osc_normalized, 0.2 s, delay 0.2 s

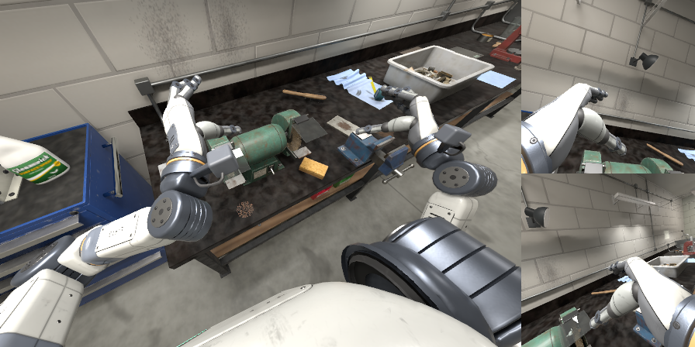R 351 -425 1226, 88 24 -41, 44 -74 51, 96, tips 15 -12 123, 21 106 124, 4 106 125, -13 107 122, -28 104 102. L 424 -59 1280, 68 -67 -30, -69 -43 -59, 96, tips 15 12 123, 21 -106 124, 4 -106 125, -13 -107 122, -28 -104 102. Camera 107 -27 1484, 54 -22 -81, -37 -93 0

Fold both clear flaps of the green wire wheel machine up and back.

[0.058, 0.060, -0.087, -0.224, -0.046, -0.012, -1.00, 0.000, 0.000, 0.000, 0.000, 0.000, 0.000, 0.000, 0.000, 0.000, 0.000, 0.000, 0.000, 0.000, 0.000, 0.000, -0.086, -0.054, -0.160, 0.181, -0.144, 0.000, -1.00, 0.000, 0.000, 0.000, 0.000, 0.000, 0.000, 0.000, 0.000, 0.000, 0.000, 0.000, 0.000, 0.000, 0.000, 0.000]
